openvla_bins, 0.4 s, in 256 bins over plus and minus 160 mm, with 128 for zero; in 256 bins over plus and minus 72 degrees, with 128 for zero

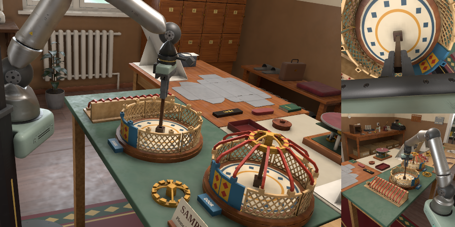R -25 -70 1233, -10 91 39, -27 36 -89, 11. Base. Camera 596, 10 -91 -39

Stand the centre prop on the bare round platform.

128 130 129 128 129 128 0 128 128 128
